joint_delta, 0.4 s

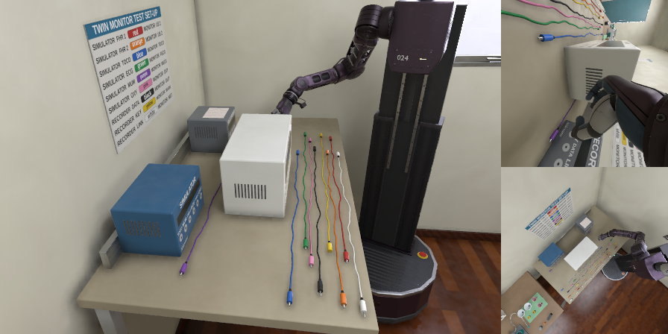R joints -48 16 48 111 76 -35 -102, 209 -484 106, 37 -62 -69, 86 52 0, 21, tips 13 16 90, 14 63 91, 5 37 62, -8 34 55, -18 33 50. Torso joints 805. Base. Camera 1398 151 666, -73 -47 -49, -52 86 -4

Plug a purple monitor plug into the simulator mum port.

R500498500503496500503501t500499500i500500500m500500500r500500500l500500500 B485467577
